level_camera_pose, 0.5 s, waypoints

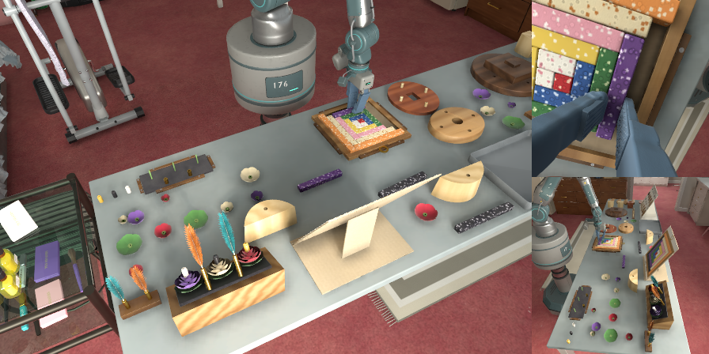R 255 832 1100, 0 100 -1, -42 1 91, 17. Base. Camera 860, -3 73 69, 100 5 0
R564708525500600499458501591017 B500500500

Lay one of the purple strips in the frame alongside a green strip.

R564708525501600499458501591032
